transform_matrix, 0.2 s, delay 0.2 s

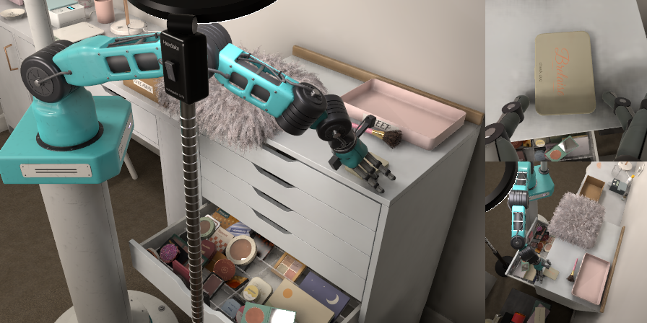R 725 -109 466, 43 36 -83, 64 -77 0, 80, tips 0 -49 121, 19 86 109, 0 47 123, -19 82 112. Camera 442 -1106 1193, 1 82 -58, 100 -1 0
matrix: 0.637 0.642 0.427 0.725 0.531 -0.767 0.361 -0.109 0.559 -0.002 -0.829 0.466; gripper: 0.080; thumb: 0.000 -0.049 0.121; index: 0.019 0.086 0.109; middle: 0.000 0.047 0.123; ring: -0.019 0.082 0.112

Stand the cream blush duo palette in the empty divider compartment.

matrix: 0.637 0.641 0.428 0.725 0.531 -0.767 0.360 -0.109 0.559 -0.002 -0.829 0.464; gripper: 0.066; thumb: 0.000 -0.040 0.121; middle: 0.000 0.037 0.123; ring: -0.019 0.086 0.108
